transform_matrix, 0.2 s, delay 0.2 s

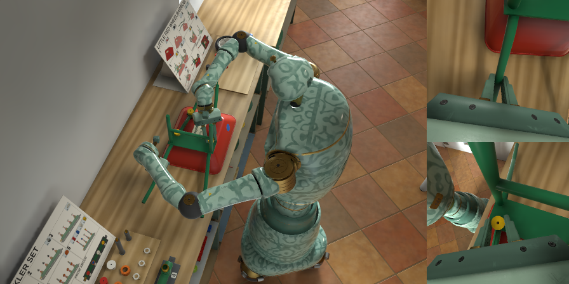R 395 14 959, -30 45 -84, 83 56 0, 27. L 563 179 897, -5 -34 -94, -99 14 0, 15. Base. Camera 67 1038 2391, 17 -57 -80, -95 -30 0
right matrix: -0.466 0.831 -0.303 0.395 0.696 0.556 0.454 0.014 0.546 0.000 -0.838 0.959; gripper: 0.027
left matrix: -0.128 -0.991 -0.046 0.563 -0.931 0.137 -0.339 0.179 0.342 0.000 -0.940 0.897; gripper: 0.015
base: 0.000 0.000 0.000

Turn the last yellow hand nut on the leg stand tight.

right matrix: 0.084 0.995 0.049 0.394 0.834 -0.097 0.543 0.012 0.545 -0.005 -0.838 0.958; gripper: 0.000
left matrix: -0.137 -0.989 -0.048 0.562 -0.930 0.145 -0.338 0.179 0.342 -0.002 -0.940 0.897; gripper: 0.000
